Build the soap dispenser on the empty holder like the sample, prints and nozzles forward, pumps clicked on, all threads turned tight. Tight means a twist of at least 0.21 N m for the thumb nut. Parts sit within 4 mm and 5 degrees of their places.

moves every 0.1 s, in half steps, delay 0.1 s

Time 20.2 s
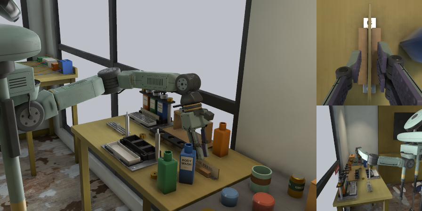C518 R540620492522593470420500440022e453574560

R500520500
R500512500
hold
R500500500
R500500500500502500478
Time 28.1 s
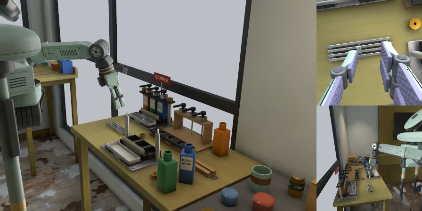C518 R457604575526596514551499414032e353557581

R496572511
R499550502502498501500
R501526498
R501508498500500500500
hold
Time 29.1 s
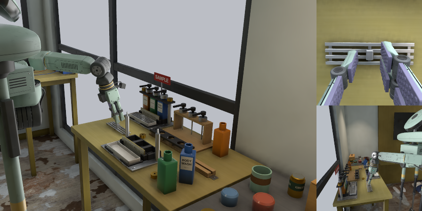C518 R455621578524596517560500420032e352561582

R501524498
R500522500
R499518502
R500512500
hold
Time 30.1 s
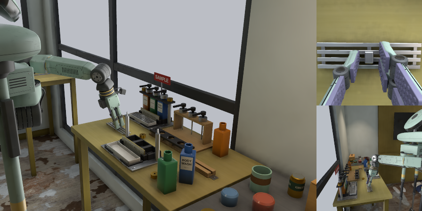C518 R455627578524596517559500420024e352564583

hold
hold
hold
hold
hold
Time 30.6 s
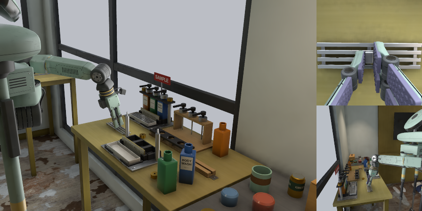C518 R455627578524596517559500420012e352564583

hold
R500484500
R500462500
R499436502
R500418500
R501404496e510486497
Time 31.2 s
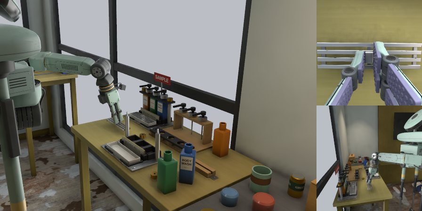C518 R455620578524596517560500420011e352561582

R503398492e515498505
R505402479e521484501
R508408460e533480503
R513428434e546482508
R517452417e549474505
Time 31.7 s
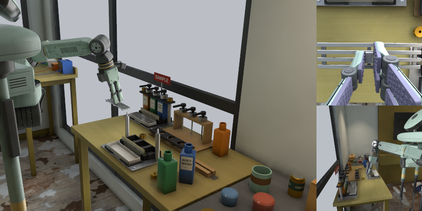C518 R456595574524596517559500420011e356556581

R520478403e561480507
R520494397e570492512
R520506395e576488508
R522510397e585490507
R520512397e591490500
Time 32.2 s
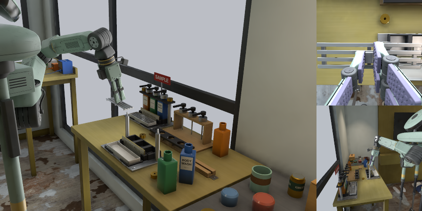C518 R461589549523596518560500420011e372552584

R520516395e604498499
R519524399e605496492
R518538407e607508491
R515560421e593512488
R512578436e583530493
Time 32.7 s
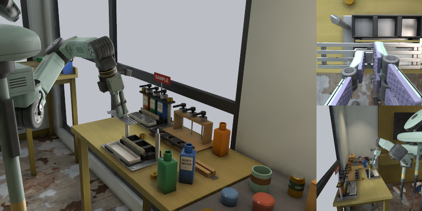C518 R467595522523595518560501420011e399550583

R508582460e565548502
R504578478e545546505
R501564492
R499544497
R498522499
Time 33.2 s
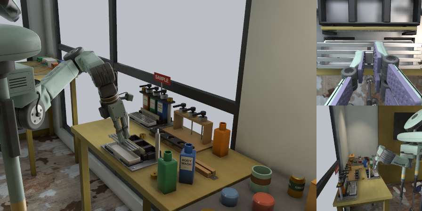C518 R469615512523596518559500420011e414559582

hold
hold
hold
hold
R500508500
R500518500
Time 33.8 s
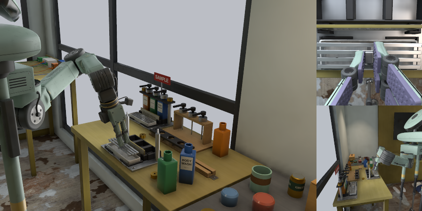C518 R469618512524596517559500420011e414560583

R500524500
R500522500
R500518500
R500514500
R500508500
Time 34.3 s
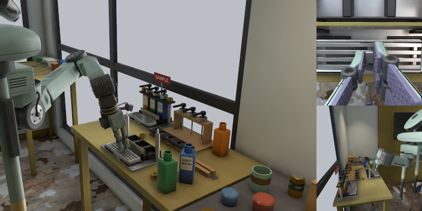C518 R469624512524596518559500420011e415562583

hold
hold
R500500500500500500510
R500500500500500500508
hold
hold
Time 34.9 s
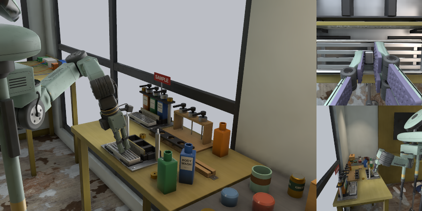C518 R469624512524596518559500420015e415562583

hold
hold
R500484500
R501466498500502500500
R508454488500512500500
R519454475500524500526
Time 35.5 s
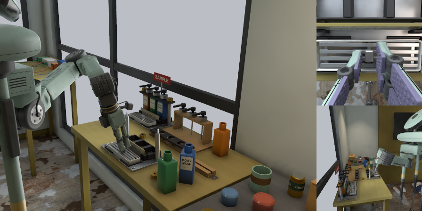C518 R469621512524596517559500419020e415561583

R537454456499540497500
R549452439498556495500e550512479
R558454427498568493500
R562458422498572493500
R563458418498574493500
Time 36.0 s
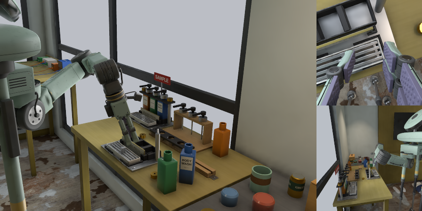C518 R479609500531595505523498403044e424561579

R563458418498574493500
R563458418499576491500
R562462420497574490500
R563462418496576492500e569532450
R560466421498572493500e569530444
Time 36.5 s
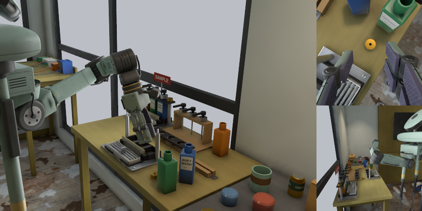C518 R497597477531593479450498413046e445568566

R551476433498562493500
R543486443498554493500
R529502461498536495500
R518510474499522497500
R508510490499510497500
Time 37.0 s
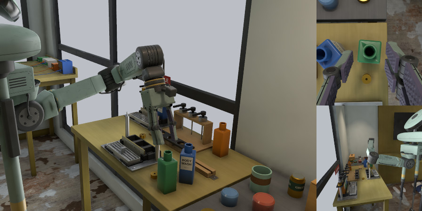C518 R508593462522591466417499444046e455572556

R503504497
hold
hold
R500512500500502500500
R498524499
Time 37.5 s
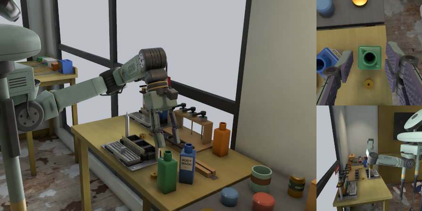C518 R509594461521591465415500448046e456573556

R498532499
R500530500
R499530502
R499526502
R500514500
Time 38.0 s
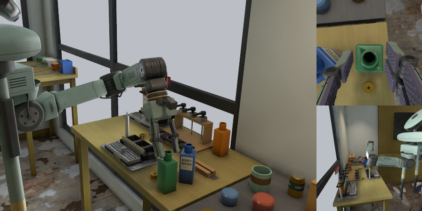C518 R509602461521591464414500448046e456577557

hold
R500500500
R500500500502500501472
hold
hold
hold
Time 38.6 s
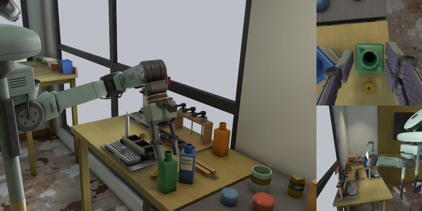C518 R509603461521591465414500448042e456578557

hold
hold
hold
hold
hold
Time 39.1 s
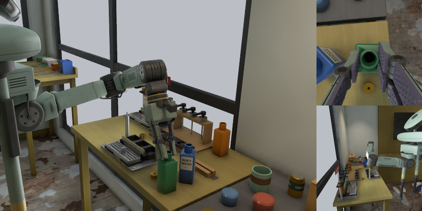C518 R509603461521591465414500448025e456578557

R500500500498500499490
hold
hold
hold
hold
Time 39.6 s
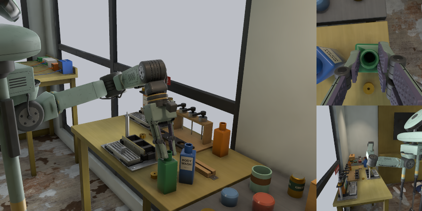C518 R509603461521591464414500448024e456578557

hold
R500482500
R500462500
R499434502
R498418506502496501500
R494402517502486501500
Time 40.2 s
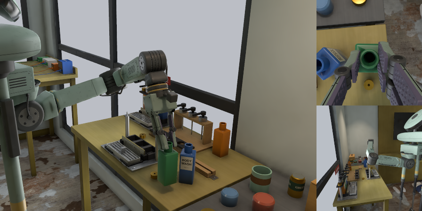C518 R509593461521591464414500448024e456574556

R487402531500476500500e480444502
R482416551501462498500
R477434564500452500500
R475454572500446500500
R473468575500444500500
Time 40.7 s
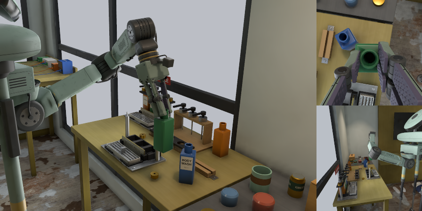C518 R505572473531591473434500424024e449559558

R474480574500444500500
R474486574500444500500
R474488574501444503500e446474527
R473488575501444503500e450476522
R473490575502444501500
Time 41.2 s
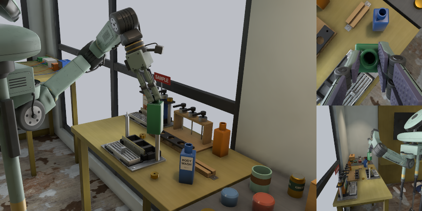C518 R498567492540591492480500402024e433550568

R471490575500444500500
R471492575500444500500
R474498574500444500500
R473514575502444501500
R473532571501446503500
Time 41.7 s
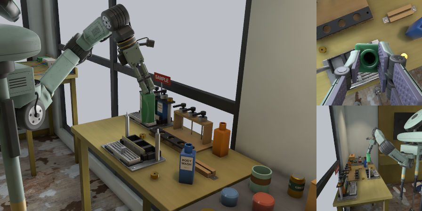C518 R489566514539591514535500406024e415543573

R477558560499454502500e464508519
R481580546500464500500e475520523
R489590530500478500500e486528523
R496584511e496526518
R497568501500498500500e500522513
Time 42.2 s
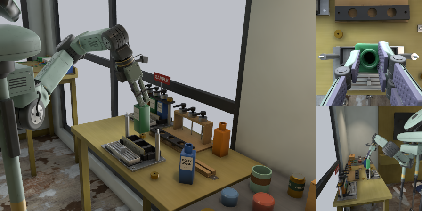C518 R485584525533591524559500420024e409546578

R498546499e502516507
R498522499
R500506500
hold
hold
R502508501499500502500
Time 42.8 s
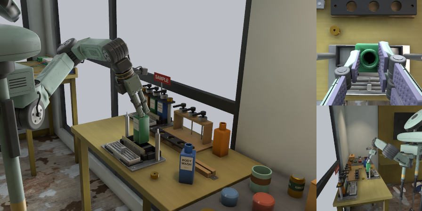C518 R485592525533591525560500420024e409550580

R502518501
R502524501
R500522500
R500522500
R500522500
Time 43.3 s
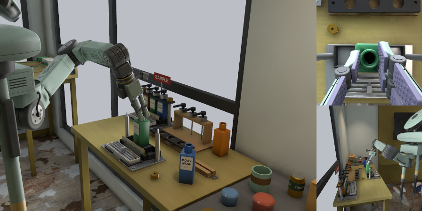C518 R485597525532591524560500420024e410551580

R500520500
R500514500
hold
R498502499
hold
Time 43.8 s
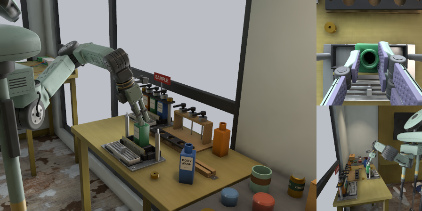C518 R485601525533591524560500420024e410552581

R500500500
R500500500500500500512
hold
R500500500
hold
